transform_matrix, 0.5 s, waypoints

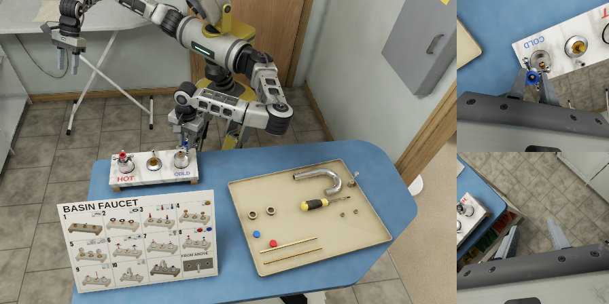R 498 -318 297, 46 12 -88, 24 -97 0, 52. L 401 181 177, 9 3 -100, 23 -97 0, 24. Base. Camera 922 748 1040, -52 -38 -76, -63 77 5
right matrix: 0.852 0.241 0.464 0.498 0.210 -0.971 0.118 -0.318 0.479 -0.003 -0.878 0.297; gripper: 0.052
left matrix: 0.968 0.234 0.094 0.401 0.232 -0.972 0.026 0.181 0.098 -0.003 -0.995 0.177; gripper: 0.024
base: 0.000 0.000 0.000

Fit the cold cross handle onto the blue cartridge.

right matrix: 0.849 0.254 0.463 0.497 0.223 -0.967 0.121 -0.318 0.479 0.001 -0.878 0.297
left matrix: 0.969 0.229 0.094 0.404 0.228 -0.973 0.024 0.159 0.097 -0.002 -0.995 0.173; gripper: 0.014
